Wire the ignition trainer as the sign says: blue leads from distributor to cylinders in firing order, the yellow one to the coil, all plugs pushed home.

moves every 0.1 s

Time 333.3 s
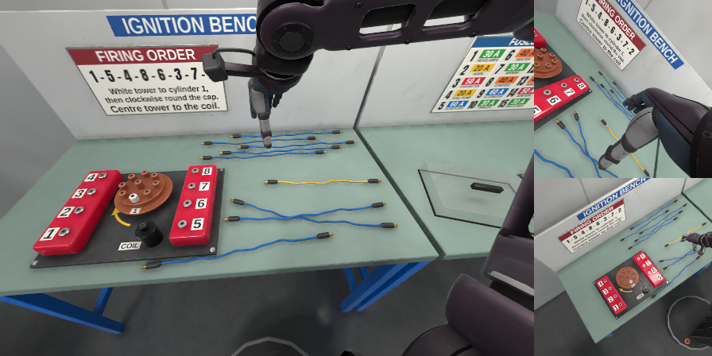C545 R497548332500600500478500597080t513490603i518589604m503590605r489590602l476588586e569499293

R499500499
Rm500499500
Ri498500500m500484499r500491501l500498501
Ri496500500m500463488r500464495l502480506
Ri496500500m501453468r502447473l505455497
Ri497500500m502465463r502458456l506449473
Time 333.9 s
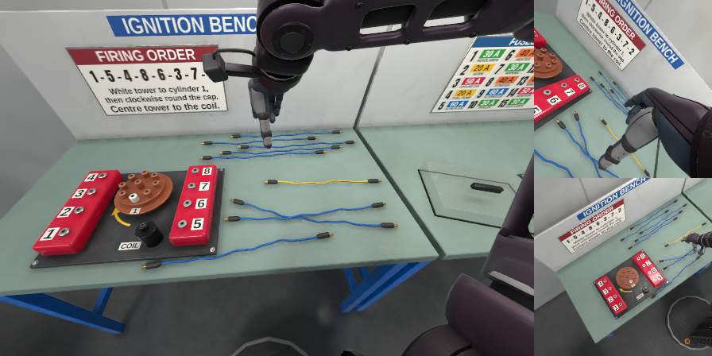C545 R497548332500600500478500597064t513490603i514589604m504544584r490542586l479553589e569499293

Rm501485474l503469461
Rl502491469
Rm500499495l500500489
Rm500500496r500500496l501500496
R499498499r500500498
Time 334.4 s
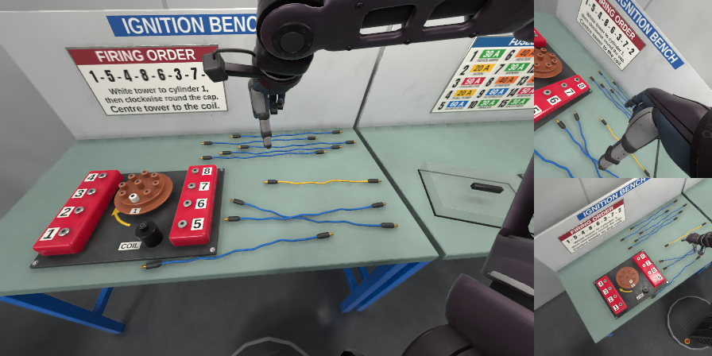C545 R497548332500600500478500597060t513489603i513589604m505536563r491534557l482533552e569500293

R499494499r500500498e500494500
R499488499r500500498l500500499e500488500
R499482499e500482500
R499477499e500479500
R499472499e500476499
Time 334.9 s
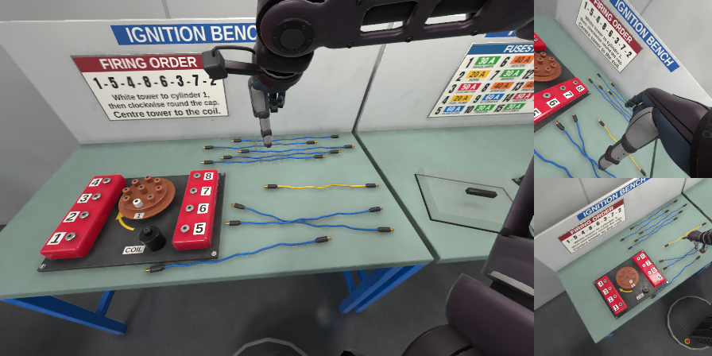C545 R497547332500600500478500597060t513489603i513589604m505537563r491533555l482533550e569500293

R499471499e500476499
R499473499e500476499
R499476500e500477500
R499477500e500477500
R499478499e500478501
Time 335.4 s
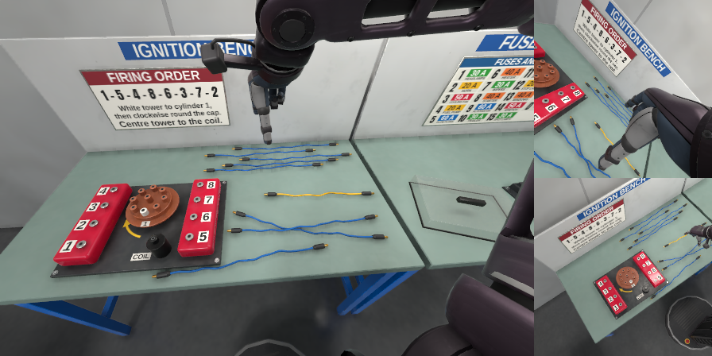C545 R497546332500600500478500597060t513489603i513589604m505537563r491533555l482533550e569500292

R499478499e500478500
R499479499e500478500
R499478499e500478500
R499477499e500478500
R499478499e500478500
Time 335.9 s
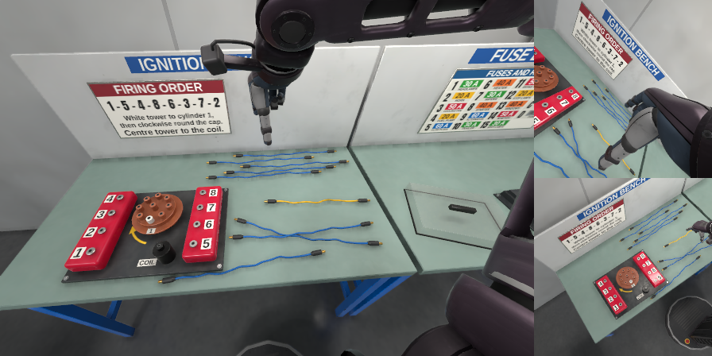C545 R497546332500600500478500597060t513489603i513589604m505537563r491533555l482533550e569500292

R499477499e500478500
R499477499e500478500
R498478499e500479501
R499478499e500478500
R499478499e500478500
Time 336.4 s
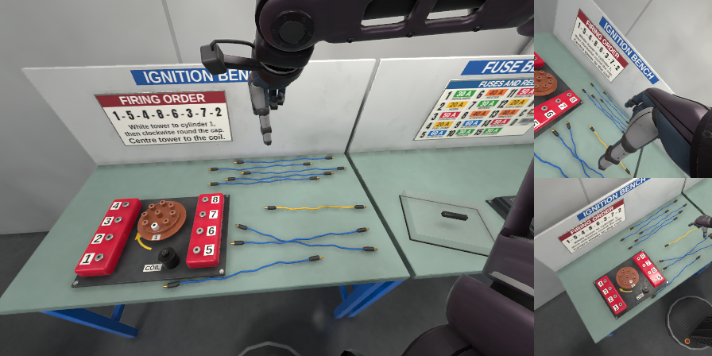C545 R497546332500600500478500597060t513489603i513589604m505537563r491533555l482533550e568499293

R499478499e501478500
R499481499e500479501
R499485499e500480502
R499492499
hold
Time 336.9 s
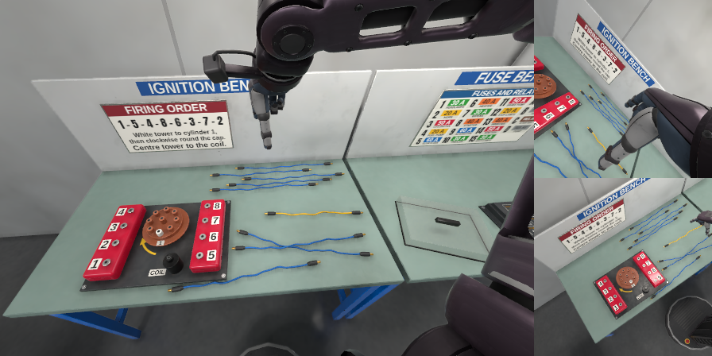C545 R497548332500600500478500597060t513489603i513589604m505537563r491533555l482533550e569500293

hold
hold
hold
hold
R498499499 B502505506
B505515516
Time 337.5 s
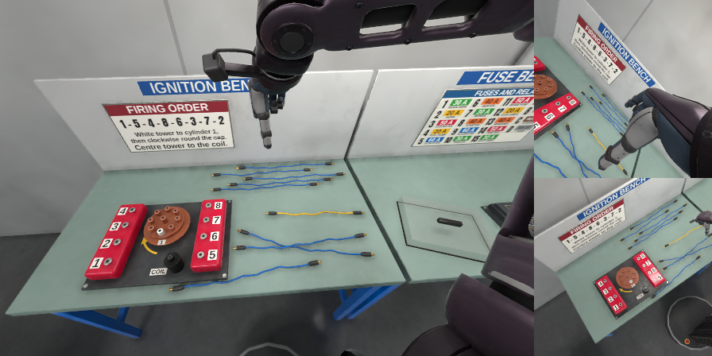C545 R497548332499600500478500597060t513489603i513589604m505537563r491533555l482533550e568500293

B509527527
B512537538
B515546548
B517553555
B519558560
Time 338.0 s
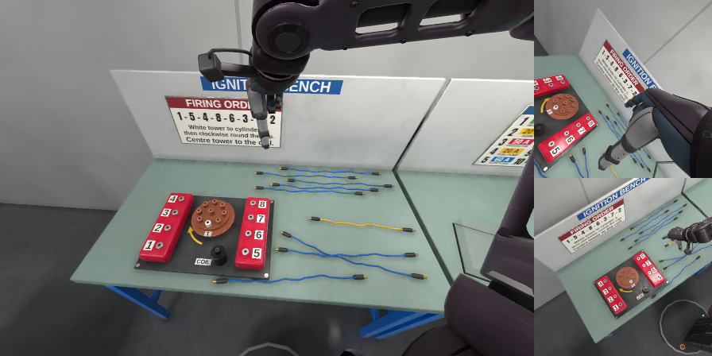C546 R496548332500600500478500597060t513489603i513589604m505537563r491533555l482533550e572499291

B519562565
B519564567
B519564566
B519561563
B518557560
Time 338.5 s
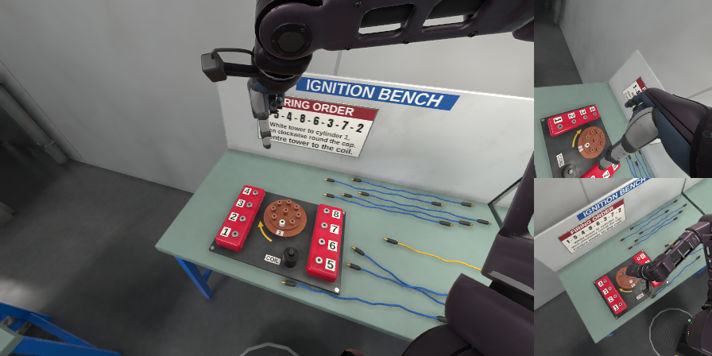C546 R497548332500600500478500597060t513489603i513589604m505537563r491533555l482533550e574499290

B516550553
B514543545
B511534535
B508523524
B504513513
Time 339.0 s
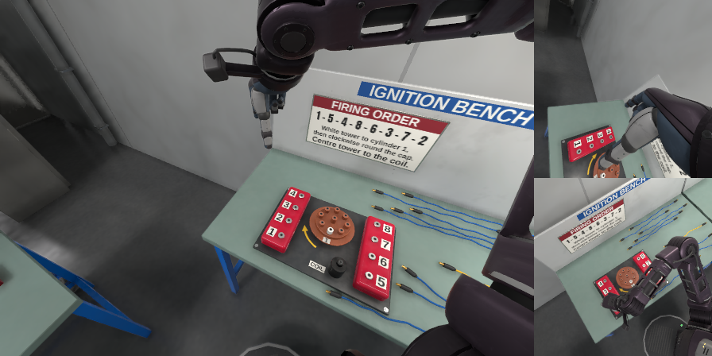C546 R497548332500600500478500597060t513489603i513589604m505537563r491533555l482533550e572499292

hold
hold
hold
hold
hold
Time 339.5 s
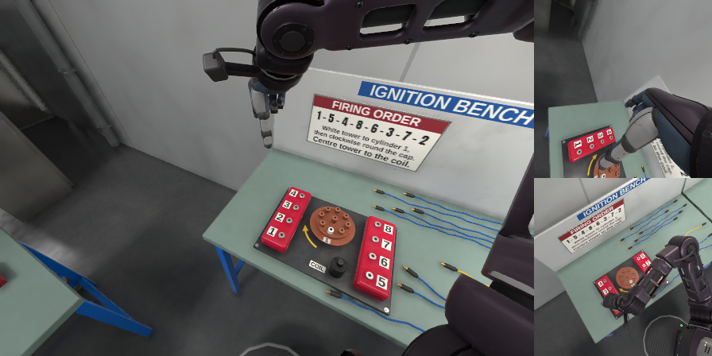C545 R497548332500600500478500597060t513489603i513589604m505537563r491533555l482533550e568500293

hold
hold
hold
hold
hold
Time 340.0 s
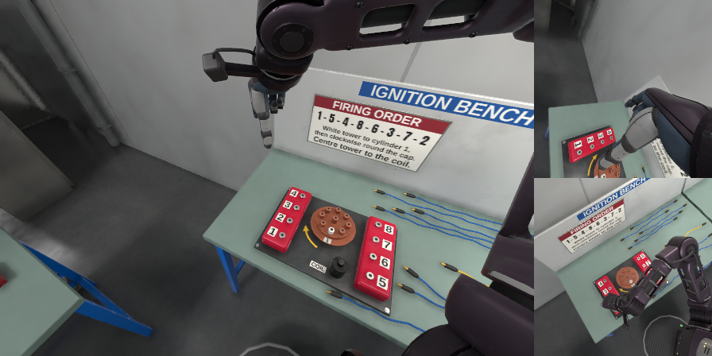C545 R497548332500600500478500597060t513489603i513589604m505537563r491533555l482533550e568500293

hold
R513510504502501501500t500512501i500489501
R529522510504501503500
R542532513506502505500t500514501i500486501
R546535514506502505500t500512500i500487500
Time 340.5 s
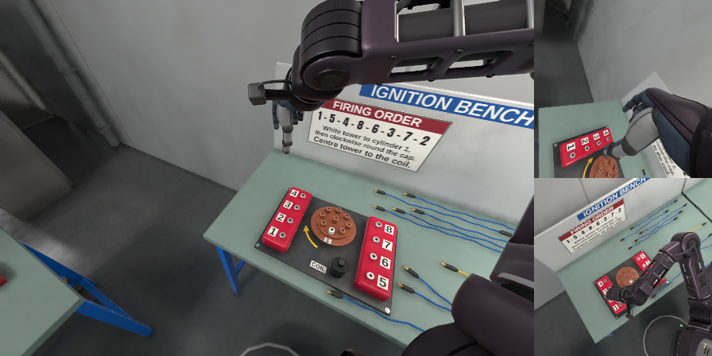C545 R509557336495600506480494598039t513503605i513574605m505537563r491533555l482533550e579507292

R546537513507502505500t500512500i500487500e546541489
R544538512507502506500t500511500i500489500e545550486
R543539510507502506500t500510500i500495500e546562482
R545539510507503507500i500495500e543567475
R547539509508503507500t501508498i501487497m500500499l500500499e539564465
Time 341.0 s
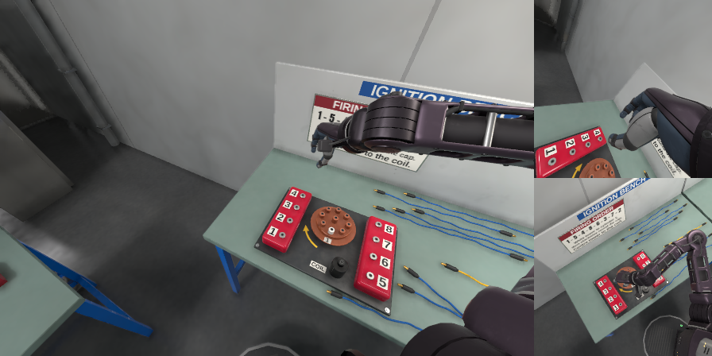C546 R531575343485597517485480597017t513519605i513561605m505536562r491533555l482533550e601533285

R547539506509504508500t500501500i500497500m501500500l501500500
R548539502510504509500t501516496i501486496m500500499r500501499l500500499
R547538498511504511500t499498501i499505501m500500501r500501500l500500501
R548539492511505513500e516545434
R547538486511505515500r500500501e508542433
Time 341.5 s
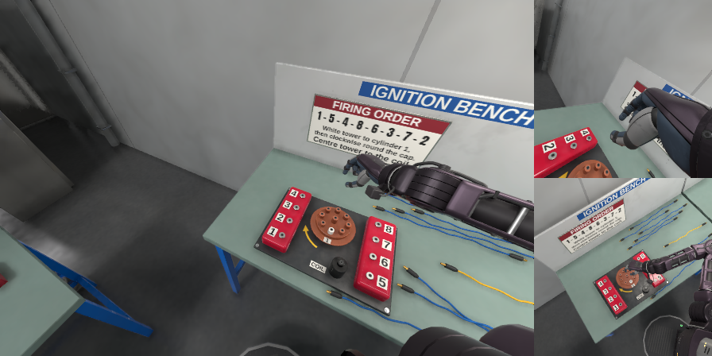C545 R554595343469588535497462593013t512521605i513558605m505536563r491534555l482533550e613557260

R545537480509504516500e501537434
R545536477506504516500
R545536478500503515500l500500499
R546535482496501514500
R547536487491499512500
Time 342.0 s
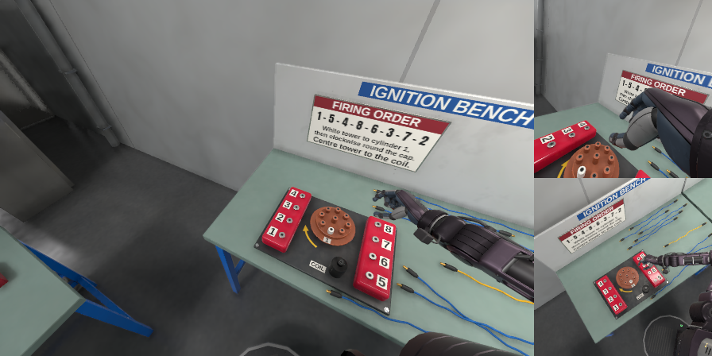C545 R576612334450577539511461591016t512519605i513560605m505536563r491534556l482533550e613565237

R547536491488499509500
R545537493486499507500
R544538491486499507500
R543540488486500506500
R541540484487502505500
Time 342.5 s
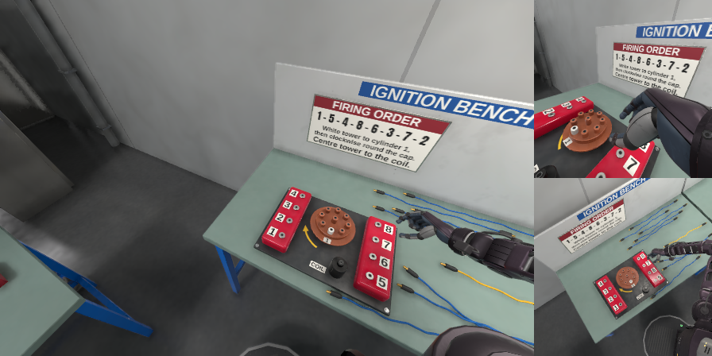C545 R599631328439577521513484598016t512519605i513560605m505536563r491534556l482533550e614553251

R539541479488505504500
R536540475491507503500
R533540471493509502500
R530540468495511502500e490528527
R526542465497513502500e490537515
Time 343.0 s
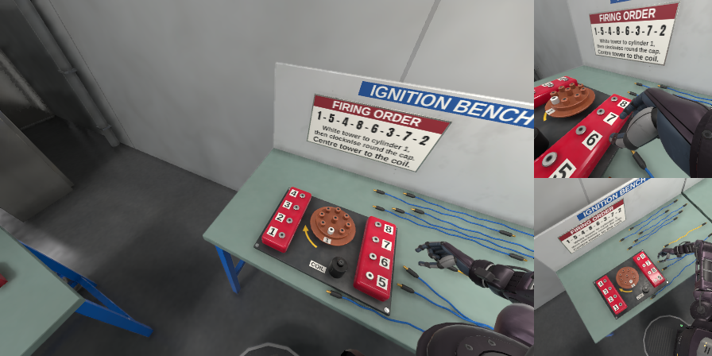C545 R616650314437575519527498596016t512519605i513560605m505536563r491534556l482533550e611560266

R523543462498514501500e490544504
R519544461499515501500e489550495
R515544462499514501500e486551489
R506535475500510501500
R500527485500507500500
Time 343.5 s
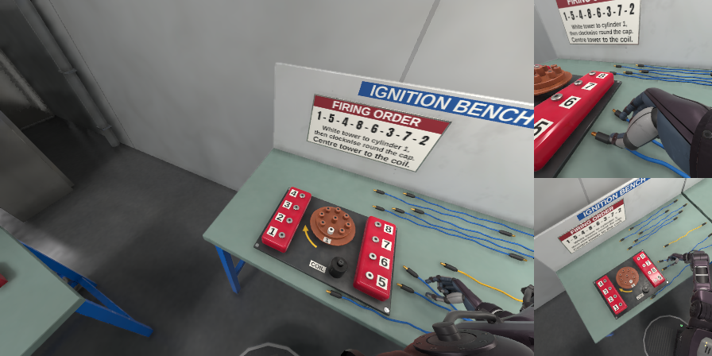C545 R623670300440574531546500589016t512519605i513560605m505536563r491534556l482533550e605582264

R497516494
R498507498
hold
hold
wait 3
R498498501
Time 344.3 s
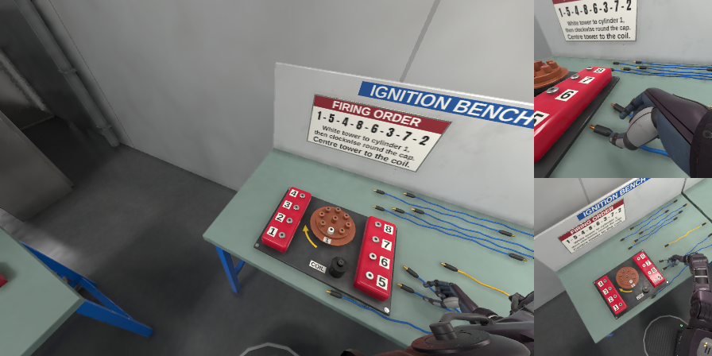C545 R623673299441574532548500588016t512519605i513560605m505536563r491534556l482533550e604587263

hold
hold
hold
R490506505500501500500t501502499
R482512510t501507498i501495499m500500499r500500499
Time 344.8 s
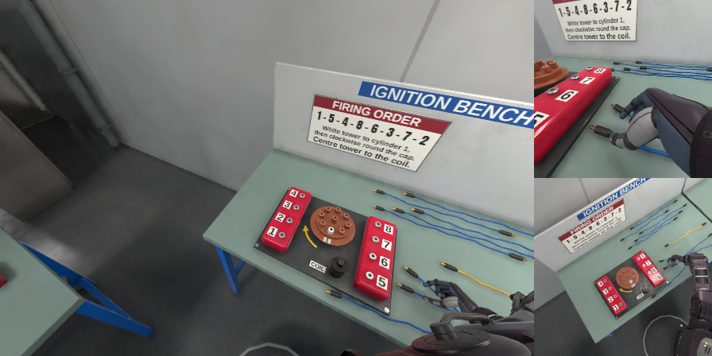C545 R622673299442574533548500588015t512520605i513560605m505536563r491534556l482533550e604586264

R480517511t500501500i500501500r500499500
R485518508t501507499i501494499m500500499r500500499
R491516504t501513497i501487497m500500497r500500497l501500498
R495512502t500497501i500500501m500500501r500501500l501500500
R497507501i499505501m500500501r500500501
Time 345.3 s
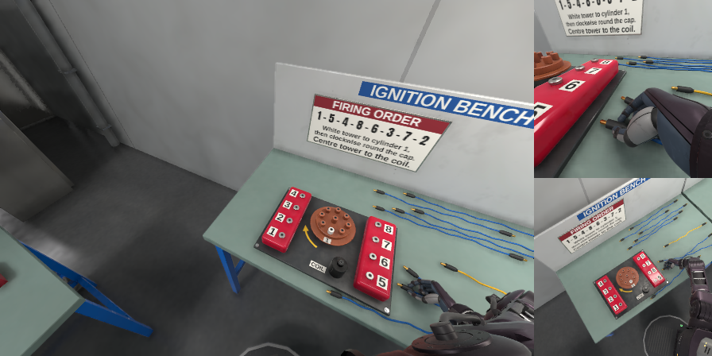C545 R617681303442574533549500587002t514529603i514551604m505536561r492534554l482533549e599593264

Rt498490502i499508502
Rt499495500l500500501
Rt498505500i499496500
R498500500i500495500
R498500500499500500500i500494500
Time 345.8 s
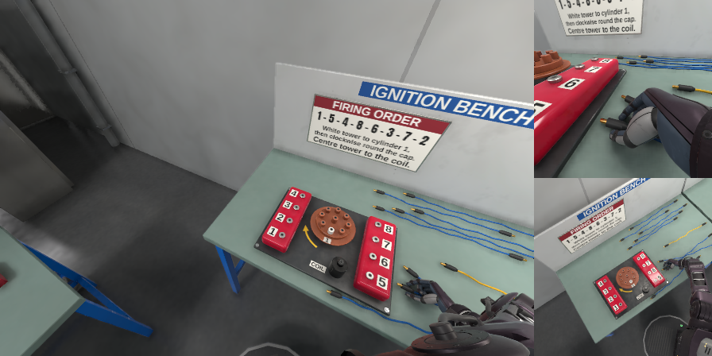C545 R616682303442574533549499587008t514525605i513555606m505536562r492534555l482533550e599595264

Rt499506500i500494500
Rt499505500i501494500
Rt500505498i501494498
Rt500514494i502485494m500500498r500500498l500500498
Rt502523490i504477489m500500497
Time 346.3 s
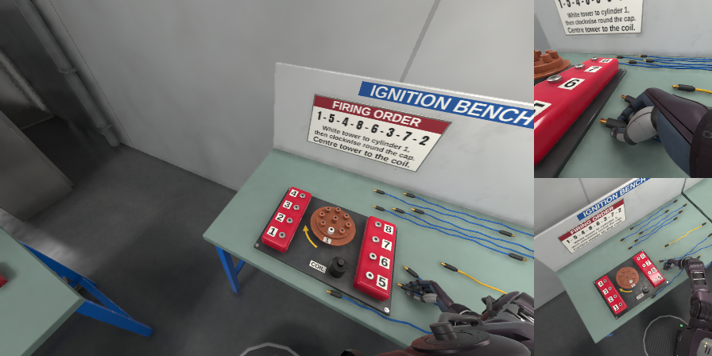C545 R616682303442574533549500587004t514527605i513551606m505537562r492534555l482533550e599594264

Rt501525489i504476489r500500497l501500498
Rt502525489m500500497l501501498
Rr500500498
Rm500500497r500500498l500500498
hold
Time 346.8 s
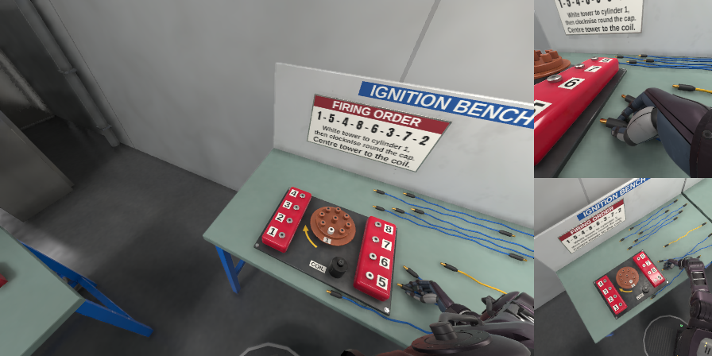C545 R616682303442574533549500587002t514529604i514551605m505537557r492534551l482533546e599594264

Rm500500497r500500498l500500498
hold
Rm500500498r500500498l500501498
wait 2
R499488502500499499500m500501499r500501499l500501499
R498475505500498498500
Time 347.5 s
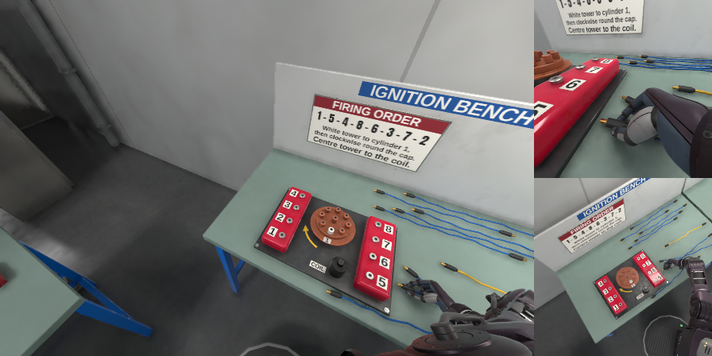C545 R616680303442575532548500588002t514529604i514551605m505537553r492534548l482535543e600593264

R497459512500494497500t502521491i503478490m500501499
R494450518499490495500t503524490i504476489r500501499
R492446523499486492500i504476488
R491447526499485490500
R489452528500484488500r499501499
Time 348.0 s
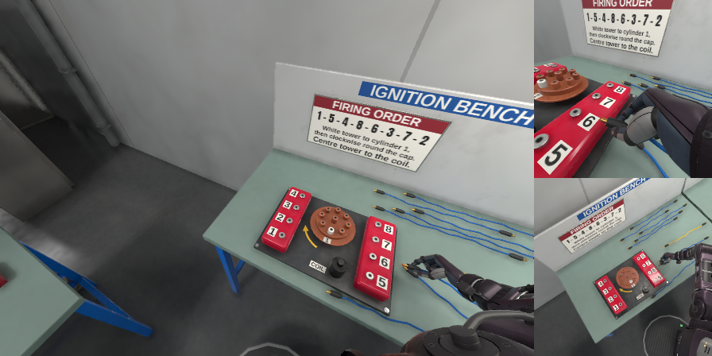C545 R613657313447582521531496595003t514528604i513550605m505538553r492535547l482535543e610565265

R488456528501484487500
R486462527501484487500
R485467526502486486500
R484472525502487485500t502521491i504480491
R483476523503488484500t500514495i502487495
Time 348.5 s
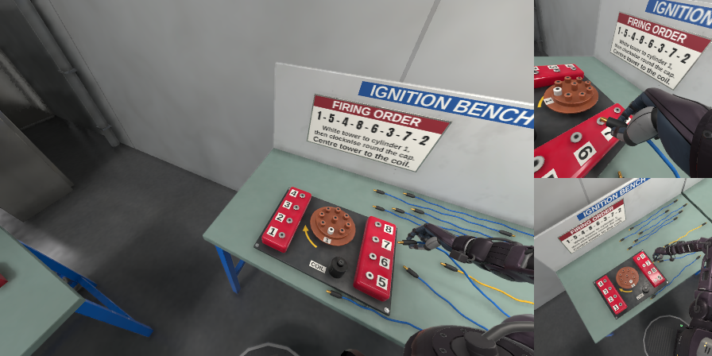C545 R607641325464593511505490599003t514528604i513550605m505538553r491536547l482535543e613551259

R482480521503488484500t500511496i502489496
R481483520503489484500
R480486519503489483500
R479489518503490483500
R477492517503491482500
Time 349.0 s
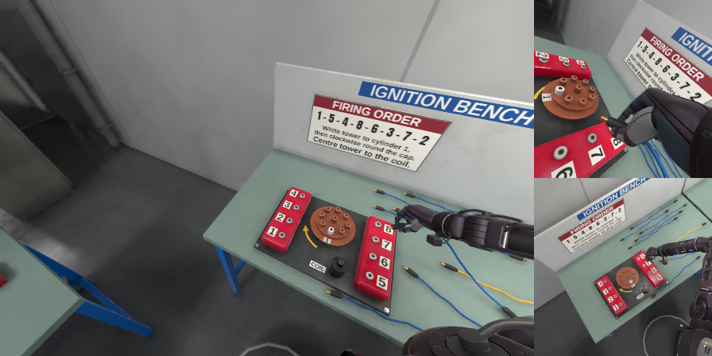C545 R599634335489599512483486598004t514528604i513551605m505538553r491536547l482535543e613547260

R477495516503492482500
R475497515502492481500
R474500515502492481500
R471503515502493481500
R470505516503493481500
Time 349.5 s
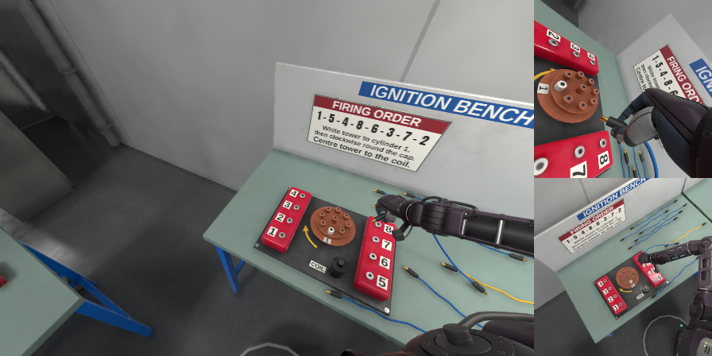C545 R588634342519597516467491594004t514528604i513551605m505538553r491536547l482535543e612552265

R467507516504493482500
R465509517505494482500e490545514
R461511519506494482500
R459515520506495481500t500513496i502487495
R455516524507494481500t500511497i502489496
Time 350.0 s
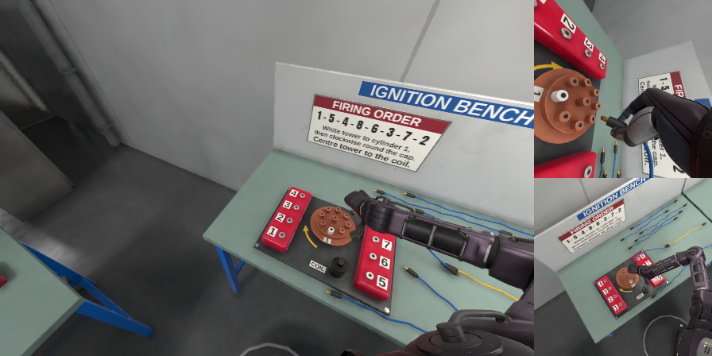C545 R571639352545585528455495589004t514527604i513551605m505538553r491536547l482535543e606574273

R453519524507494482500t500513496i502488496
R454521522507494484500t500516495i502486495
R457522520507495486500t500518493i503483493
R469522515506496490500t501520492i504480492
R480520509504497493500t501522491i504478490
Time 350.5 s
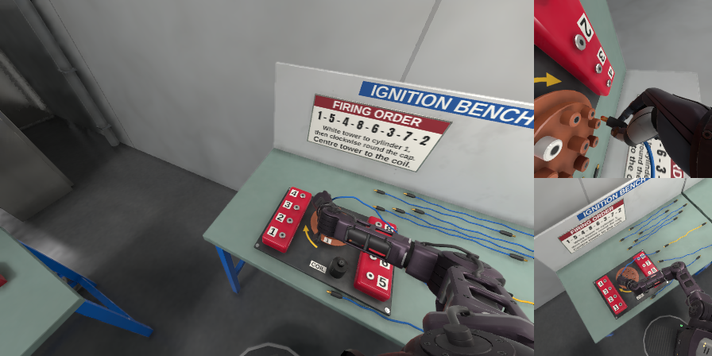C546 R553649362560569540447497585003t514528604i513551605m505538553r491536547l482535543e588597282

R491512504t501524490i505476489
R496504500t500517494i503482493
R499500499t499511496i502489496
hold
hold
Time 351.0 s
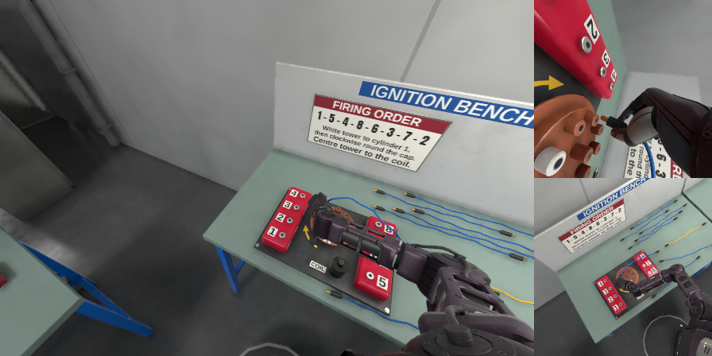C545 R551651363561567542446497584004t514528604i513551605m505538553r491536547l482535543e584599283

hold
hold
R500500498
hold
hold
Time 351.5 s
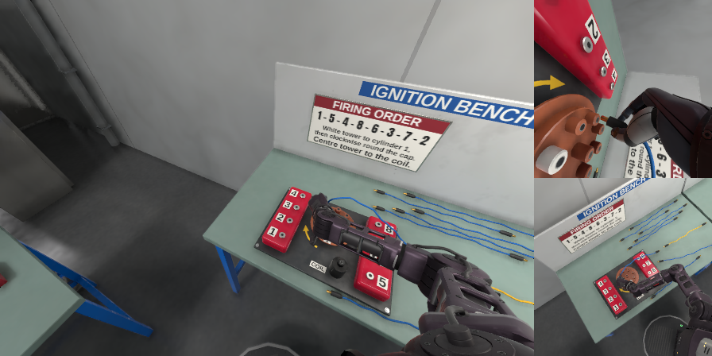C545 R551651363561567542446497584004t514528604i513551605m505538553r491536547l482535543e585599282

hold
R499500499502500493500
R498502499505500487500
R497503499506500484500
R497502499506500484500
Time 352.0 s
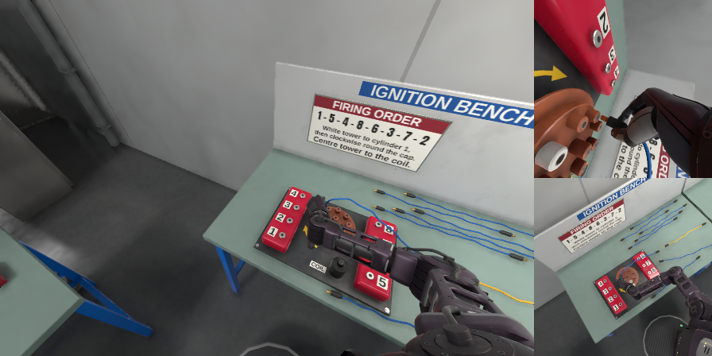C545 R551652363571554545446501584004t514528604i513551605m505538553r491536547l482535543e582602283

R498501499504500489500
hold
hold
hold
hold
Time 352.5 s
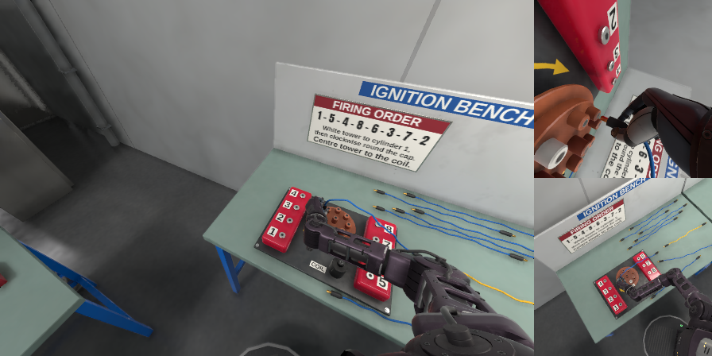C545 R551652363574548547446502584004t514528604i513551605m505538553r491536547l482535543e579604283

hold
R498500499
R498502499
R498503499
R499503499
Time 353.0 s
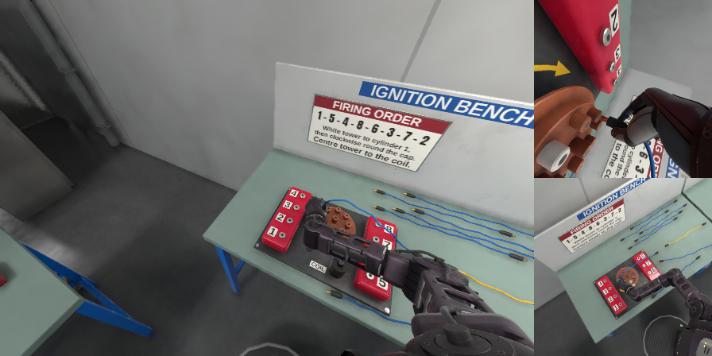C545 R551653363574548546446502584004t514528604i513551605m505538553r491536547l482535543e579604283

R499502499
R499502499
R499503500
R499503500
hold
